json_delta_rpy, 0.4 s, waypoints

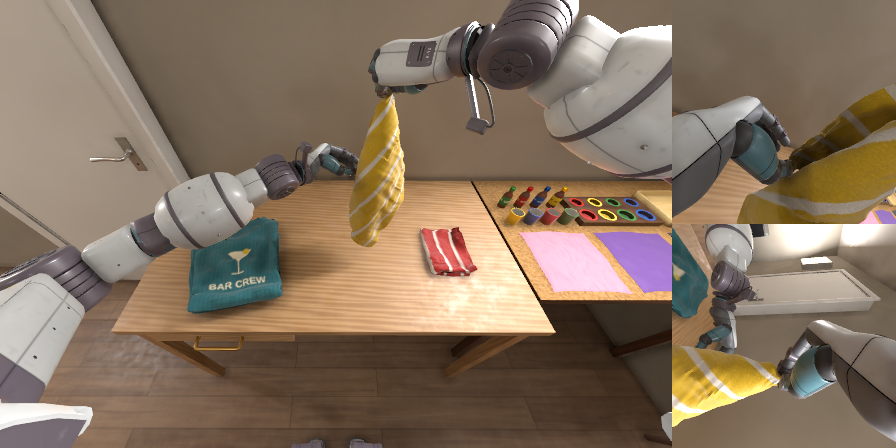R 662 -106 1348, 83 5 -56, 8 98 20, 0, tips 19 50 153, 31 63 155, 5 60 155. L 713 -54 1112, 12 -91 -41, -99 -13 0, 26, tips 21 -35 153, 30 -81 155, 6 -81 155. Base. Head 0 49. Camera 106 0 1545, 66 0 -75, 0 -100 0

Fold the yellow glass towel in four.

{"right": {"position": {"x": -0.1, "y": 0.0, "z": 0.4}, "rotation": {"roll": 0.0, "pitch": 0.1, "yaw": 0.1}, "thumb": {"thumb_x": 6.1, "thumb_y": 29.6, "thumb_z": -12.8}, "index": {"index_x": -3.0, "index_y": -22.0, "index_z": -9.6}, "middle": {"middle_x": 2.0, "middle_y": -8.9, "middle_z": -5.3}}, "left": {"position": {"x": 5.4, "y": -15.9, "z": -6.4}, "rotation": {"roll": 0.0, "pitch": -0.4, "yaw": 1.6}, "thumb": {"thumb_x": 0.0, "thumb_y": 0.3, "thumb_z": 0.1}, "index": {"index_x": 0.0, "index_y": 0.3, "index_z": -0.7}, "middle": {"middle_x": 0.0, "middle_y": 0.0, "middle_z": 0.2}}, "base": {"forward": 0.2, "left": 0.4, "turn_left": 0.0}}
